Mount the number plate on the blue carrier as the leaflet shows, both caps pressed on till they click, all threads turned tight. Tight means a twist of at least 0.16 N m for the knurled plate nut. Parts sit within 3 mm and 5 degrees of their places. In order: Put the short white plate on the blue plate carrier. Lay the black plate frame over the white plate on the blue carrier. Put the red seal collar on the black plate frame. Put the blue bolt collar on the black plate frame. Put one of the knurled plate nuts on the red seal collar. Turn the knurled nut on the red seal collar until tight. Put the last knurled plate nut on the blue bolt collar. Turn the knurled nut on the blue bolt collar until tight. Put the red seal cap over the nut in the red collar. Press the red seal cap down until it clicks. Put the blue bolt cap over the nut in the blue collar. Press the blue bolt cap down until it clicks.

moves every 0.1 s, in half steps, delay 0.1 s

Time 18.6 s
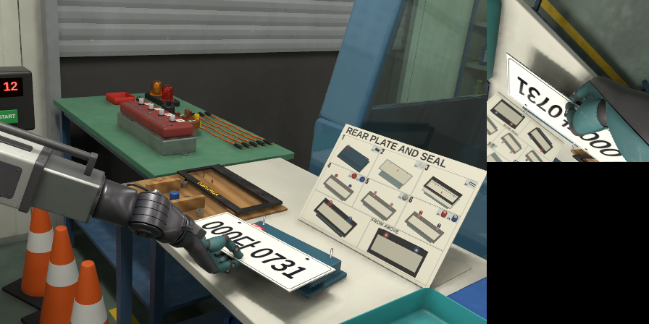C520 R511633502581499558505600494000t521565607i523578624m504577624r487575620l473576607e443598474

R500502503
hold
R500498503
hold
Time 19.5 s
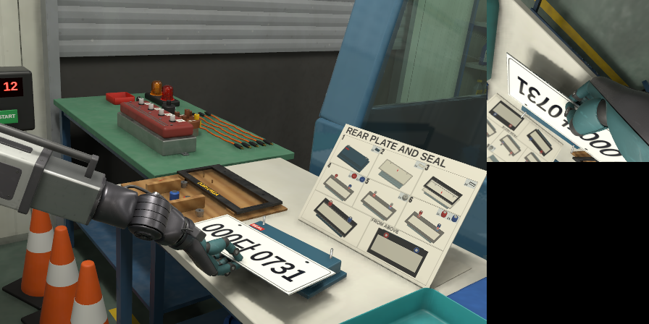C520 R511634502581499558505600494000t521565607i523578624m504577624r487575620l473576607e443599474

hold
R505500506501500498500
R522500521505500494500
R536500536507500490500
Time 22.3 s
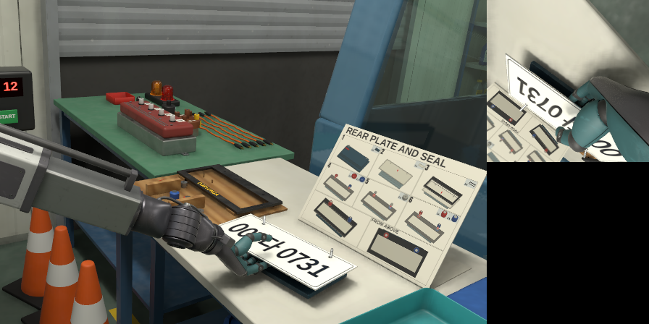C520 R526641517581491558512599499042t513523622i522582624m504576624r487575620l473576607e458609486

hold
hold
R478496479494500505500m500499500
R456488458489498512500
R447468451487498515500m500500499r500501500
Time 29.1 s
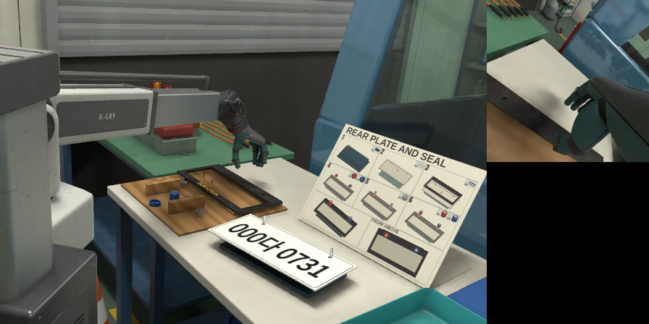C520 R516636642500600500582500558053t515514622i521582623m504582622r487583619l473584606e484582601

hold
hold
R500528497
R496554495
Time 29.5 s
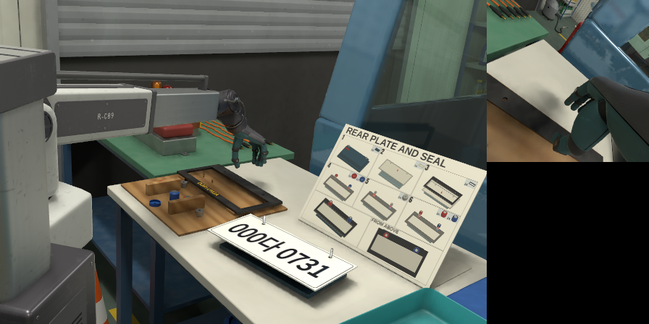C520 R515636642500600500582500558053t515514622i521582623m504582622r487583619l473584606e484582600

R496562495500502500500
R498554497
R499544498
R500534500
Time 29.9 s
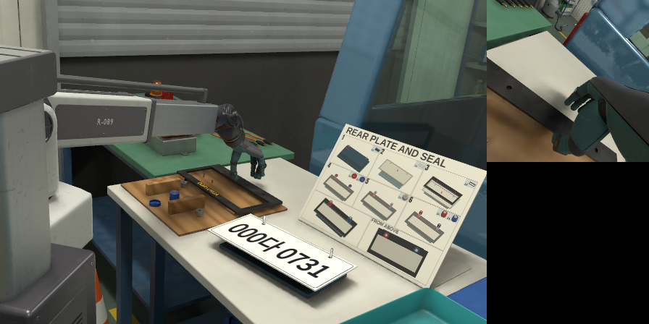C520 R515647641500600500582500557053t515514622i521582623m504582622r487583619l473584606e483592600

R500520500
hold
hold
hold
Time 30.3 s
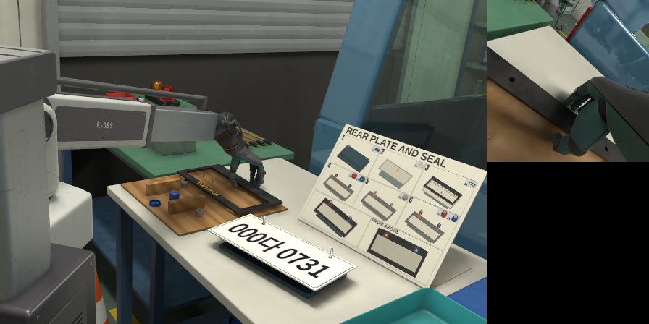C520 R514652641500600500582500557053t515514622i521582623m504582622r487583619l473584606e483597600

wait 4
Rt500502500i500496500m500497500r500496500l500497501
Rt500503500i500494500m500496500r500495500l500495501
Ri500494500m500496500r500495500
Rt500503500i500495500m500496500r500495500l500496501
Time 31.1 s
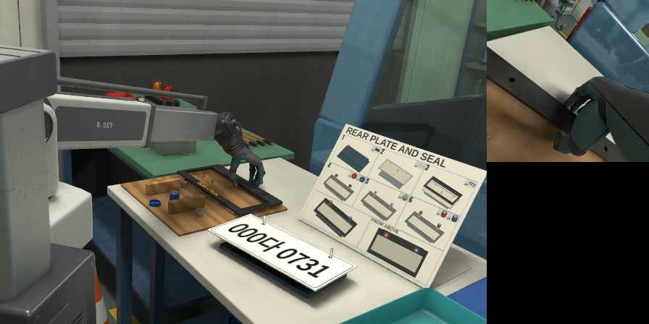C520 R514652641500600500582500557047t515516622i521577623m504579622r487579619l473580607e483596600

Ri500495500m500496500r500495500
Rt500502500i500496500m500496500r500495500l500497501
Rt500503500i500496500m500496500r500495500l500495501
Rt500504500i500501500m500496500r500495500l500495500
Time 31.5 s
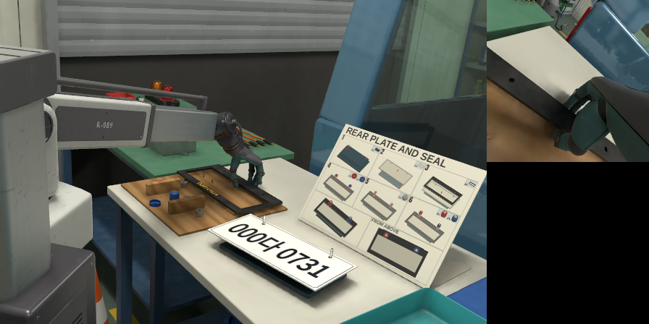C520 R514652641500600500582500557040t515518622i521572623m504574622r487572619l473576607e483596600

Rt500504500m500496500r500495500l500495500
Rt500499500m500496500r500499500l500496500
Rt500502500i500499500m500501500r500499500
Rt501516497i500492499m500498499r500497499
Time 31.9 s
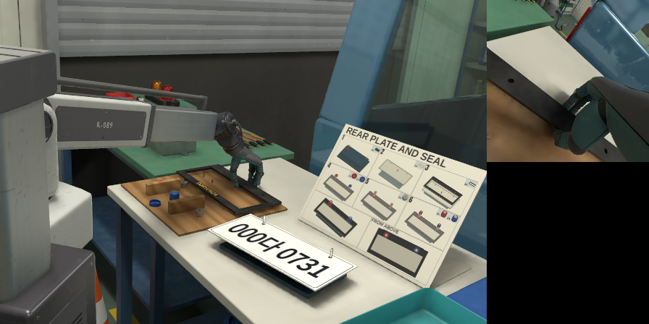C520 R514652641500600500582500557038t515518622i521573623m504570623r487570620l473570608e483596600

Rt503529491i500485497m500494498r500495499
Rt504535486i499482496m500490497r501493498
R500490500
R502470496t503534486i499481495m501488496l499498500
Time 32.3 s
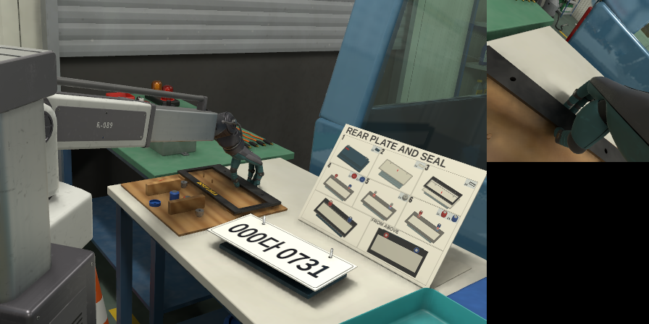C520 R514652641500600500582500557033t516523621i521571623m503571623r487570620l473569608e483596600

R506446485t502533487i500479495
R512422470r500495499
R523424449501498502500t500534486r500496499
R532450424500496503500
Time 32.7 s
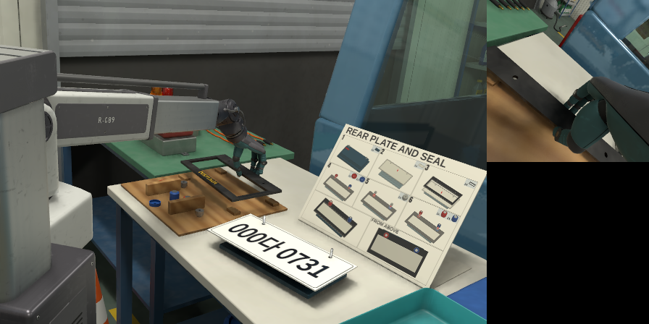C520 R516639636500600500582500557032t518523622i521570623m504570622r487568619l472567608e484587596

R541476407498494501500
R543490400498494501500
R543496400498494501500
R543498400498494501500
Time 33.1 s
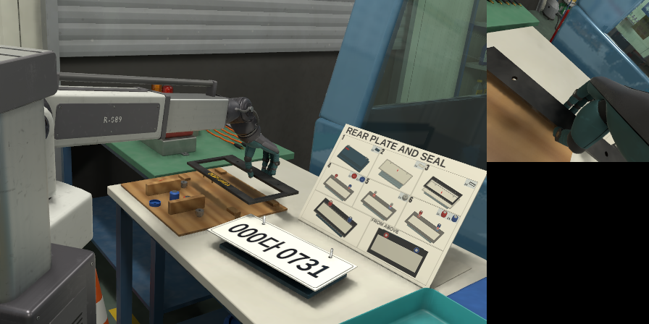C520 R525634616499600500580500561032t517523622i521570623m504570622r487569619l472567608e491581578

R542498398498494501500t499534486i500480495m500490497
R542498398498494501500
R543498400498494501500
R545498398498494501500
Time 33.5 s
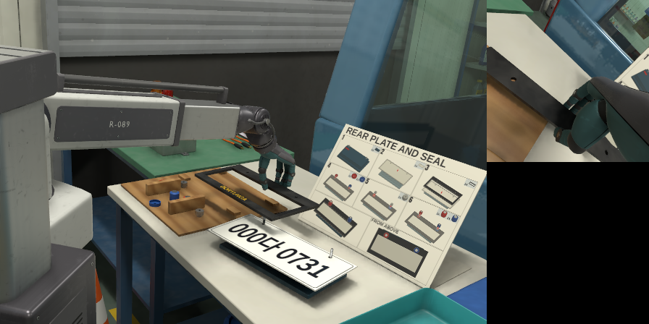C520 R534634595499600500577501564033t515523622i521570623m504570623r487569619l472567608e498580558

R543498400498494501500
R543498400497494500500
R543498400497494500500
R543498400497496502500
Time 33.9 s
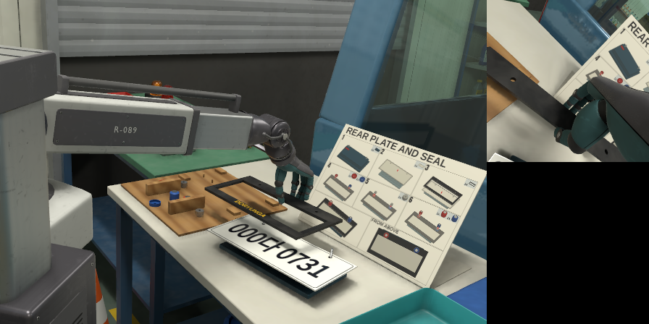C520 R543634573499600499573501568033t515523622i521570623m504570623r487570619l472567608e506580538

R541498404497496502500
R537496412498494501500
R528504432
R518516458497498500500
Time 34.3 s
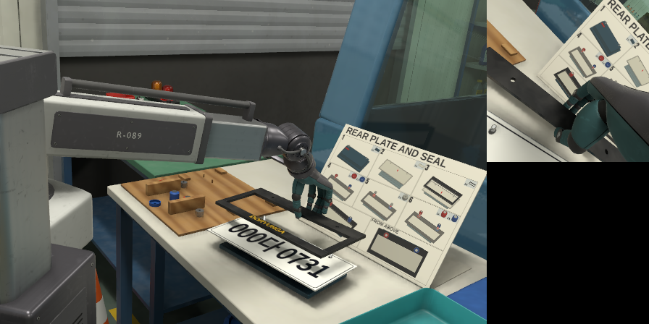C520 R551634553498600499571502571033t515523622i521570623m504570623r487570619l472567608e514579520

R509518483
R503510495
R500502500
hold
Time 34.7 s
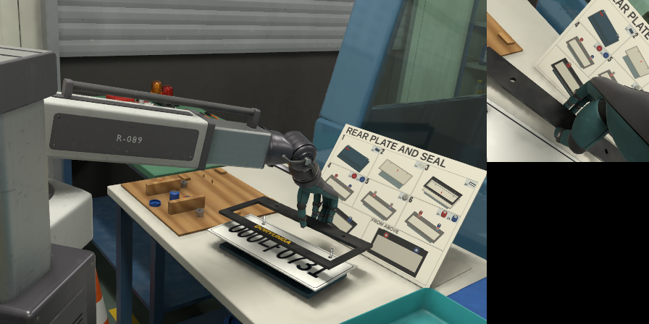C520 R553637548498600498570503571033t515523622i521570623m504570623r487570619l472567608e516582515

hold
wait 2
R498500504
hold
hold
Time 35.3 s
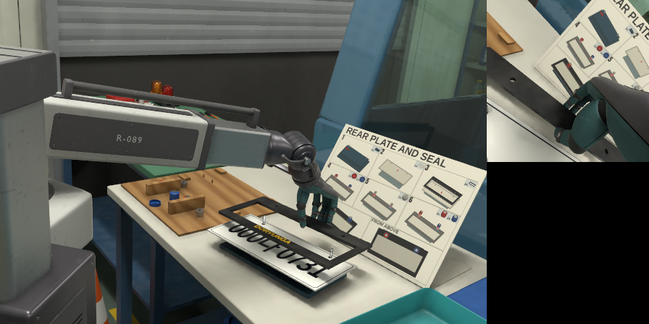C520 R553637549498600498570503571033t515523622i521570623m504570623r487570619l472567608e516582515

hold
R482500481501498504500
R467500462502496506500
R466500463
R476500476
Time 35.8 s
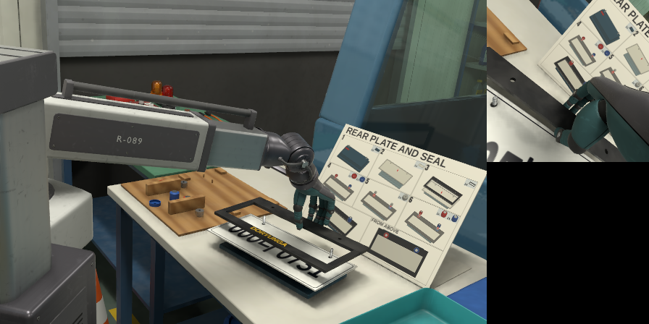C520 R550637545497600499569503572033t515523622i521570623m504570623r487570619l472567608e513582511

R484502487
R492504493
R496510498
R498516501
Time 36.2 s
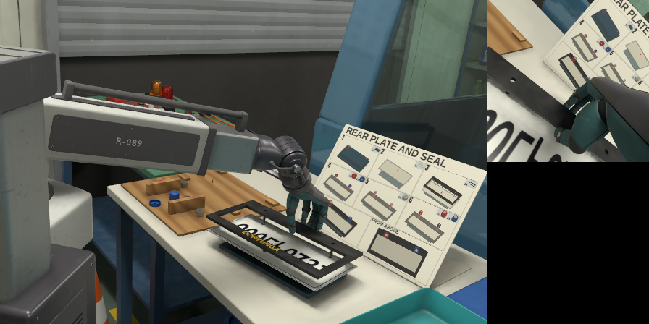C520 R546638541496600499569503572033t515523622i521570623m504570623r487570619l472567608e510582507

R500522503
R501526502
R500518500
hold
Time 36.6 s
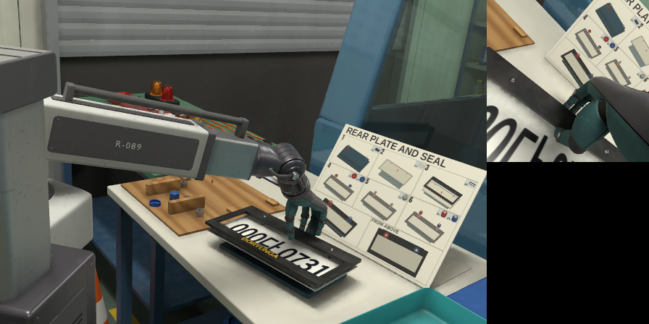C520 R546642541496600499569503572033t515523622i521570623m504570623r487570619l472567608e510586507

hold
R500498503
R500500503500498500500t500526491i499485497m501491497r501496499
Rt500509498i500495499m500497499r500499500
R501500502500500500500t500499500i500501500m500501500r500501500
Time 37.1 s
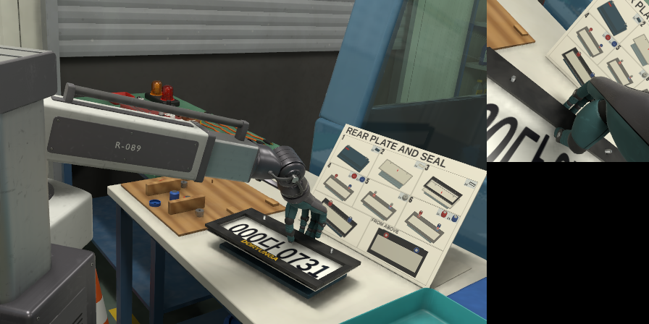C520 R546643541496600499569503573033t515523622i521570623m504570623r487570619l472567608e510587507

Rl500501500
Rt500500499i500501500m500501500r500501500l500502500
Ri500501500m500501500r500501500
Rt500498500i500503500m500503500r500503500l500504500
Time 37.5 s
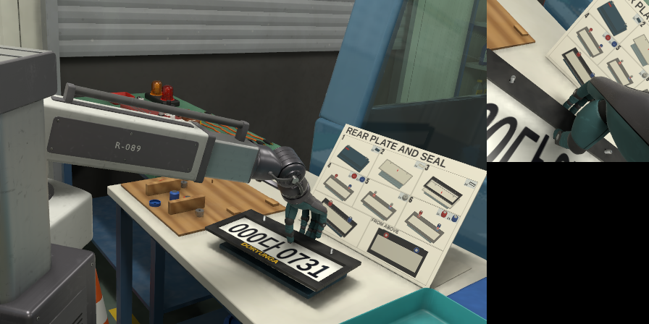C520 R546643541496600499569503573037t515520622i521572623m504572623r487571619l472568608e510587507

Rt500494500i500506500m500506500r500507500l500508500
R498500501t500495500i500506500m500506500r500507500l500510499
Rt500498500i500503500l500508499
R500496503
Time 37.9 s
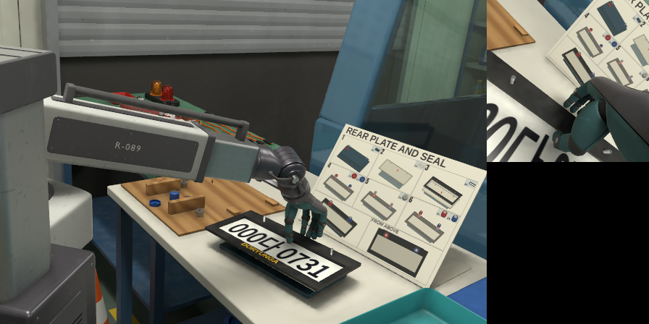C520 R546643541496600499569503573047t515516622i521578623m504577623r487577619l472576607e510587507

R500482503t500501500
R500466503
R500464500
R501472502
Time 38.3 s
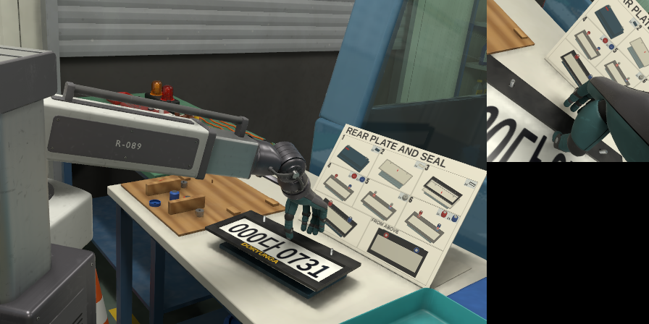C520 R546639541496600499569503573048t515516622i521578623m504579623r487579619l472580607e510584507

R500484503
hold
hold
hold
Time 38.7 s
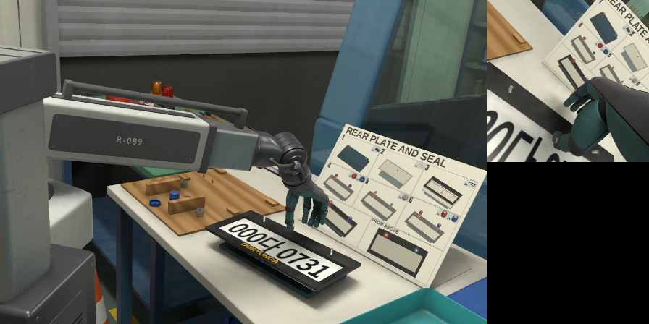C520 R546636541496600499569503573048t515516622i521578623m504579623r487579619l472581607e510580507

Ri500502500
Rt500494501i501508500m501504501r500495499l500499500
Rt500485502i502516499m501513502r501479493l502487501
Rt500480501i502520497m502521501r502463478l506467492
Rt500482499i502517496m502521499r503464469l508460477
Rt500488498r503477473l506468466
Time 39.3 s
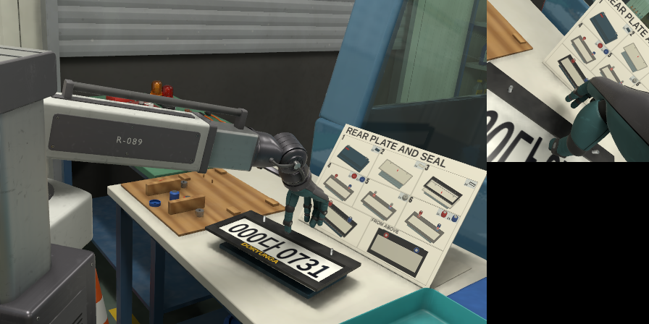C520 R546636541496600499569503573076t515502624i523594622m505592625r488556611l475564607e510580507

Rr501489481l503487476
Ri500501500r501496491l502496486
Rr500499495
R490490513t500505500i500497501m500497500r501499496l502499496
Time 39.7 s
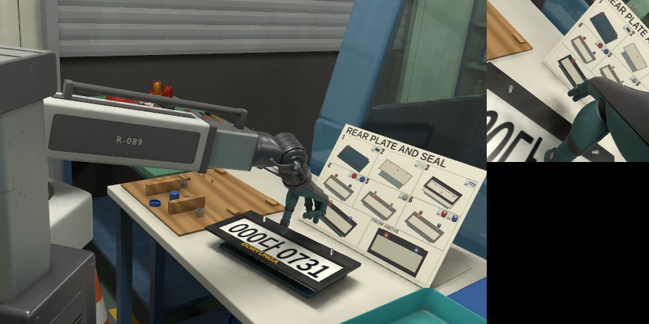C520 R546636541496600499569503573093t515491622i524604619m506605623r491532582l480534575e510580507

R469472535t500508500i500494502m500493500
R446464558t500510500i500491503m500490500
R432470572t500511500i500490503m500489500
R424482578500502500500t500511500i500490502m500489500
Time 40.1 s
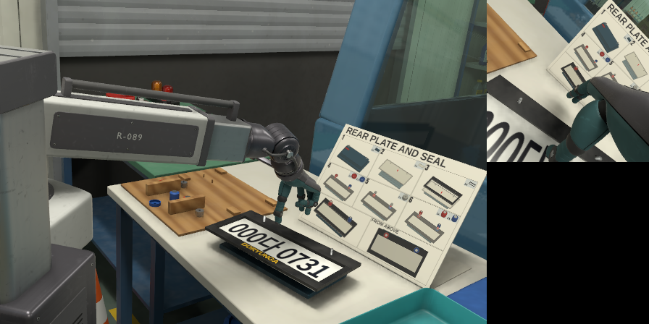C520 R539631547496600499569503573085t515498622i524598621m506598623r492531578l482533571e504576512

R421494580t500511500i500490501m500490500
R420500583502502499500t500509500i500489500m500490499
R422502582502502499500t500507500i500489500m500489500
R422500582500502500500t500505500i500495500m500495500
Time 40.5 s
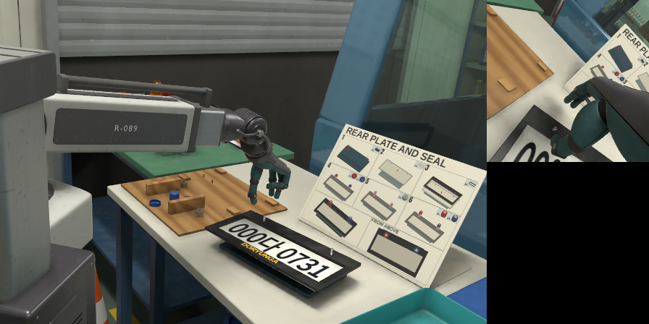C520 R525629562497600499570503572061t515510622i524586623m506586623r492531578l482533571e489575525

R422500582500502500500i500499500m500499500
R422500582t500503500i499494500m500496499r500500499l501500499
R421502580502502499500t500496500i500498500m500498500r499500500l501500500
R422500582t500499500
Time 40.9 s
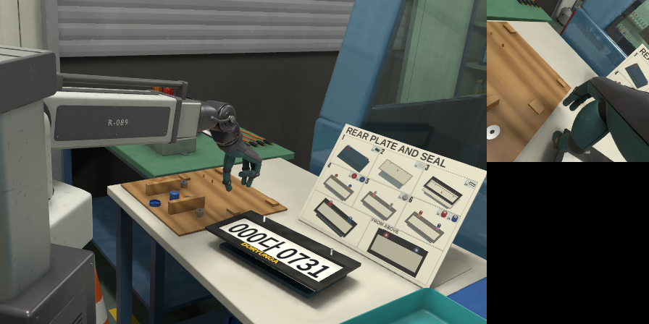C520 R506629581498600499571502570046t515517622i524577623m506579623r492531578l482533570e475575540

R422500582500502500500i500501500m500500501l500500501
R422500582500502500500t501514497i499493499m500493498r500499497l501500498
R422502582t500501500i500501500m501500500r500500499l500500501
R421502580503502500500t500501500i500501500m500501500l500500501
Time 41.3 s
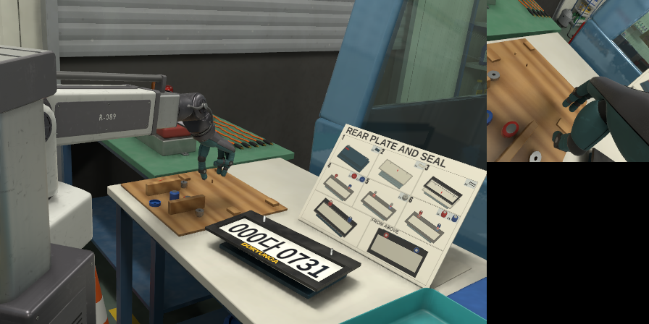C520 R489629598499600499572501569041t515519622i523574623m506575623r491531578l482532570e461575555

R422500579t499496501i501504500m500504501r500500501
R424500581500502500500
R422504582500502500500i500501500m500501500
R424512581t500499500
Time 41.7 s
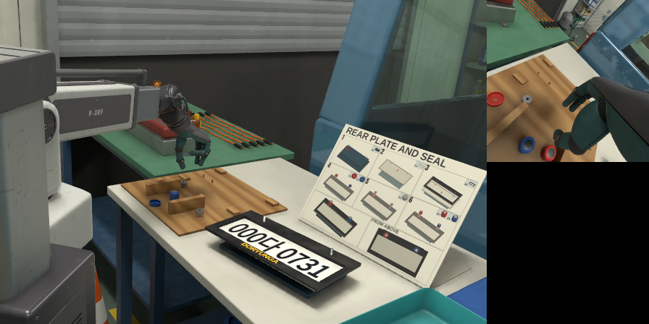C520 R472629615500600500573500568043t515519622i524576623m506577623r491531578l481532571e447575570

R426522577
R435534569500500500500
R448544554
R468548533
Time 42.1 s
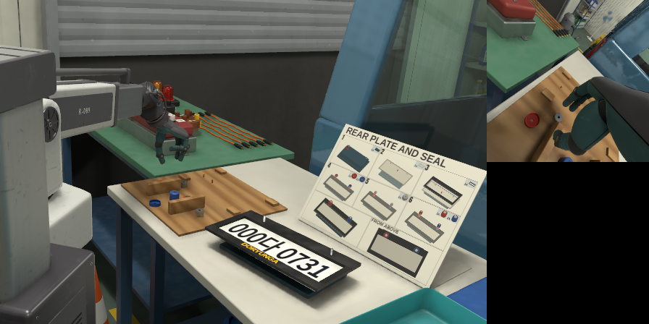C520 R456633631500600500574500567044t515518622i524577623m506577623r491531578l481532571e434579586

R487546516
R500536503
hold
hold
